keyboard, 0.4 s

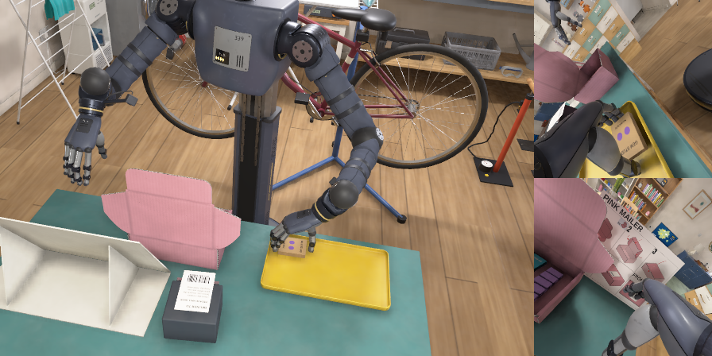R -397 780 998, 0 100 0, -17 0 -99, 96, tips 15 -12 123, 21 106 124, 4 106 125, -13 107 122, -28 104 102. L 143 951 919, -2 99 -13, 99 0 -14, 81, tips 15 1 124, 21 -96 125, 4 -94 125, -13 -95 122, -28 -96 107. Base. Camera 969, 4 62 79, 100 -7 0

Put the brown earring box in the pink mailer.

L> x13 thumb 0 -6 0 index 0 6 0 middle 0 5 0 ring 0 7 0 little 0 4 1
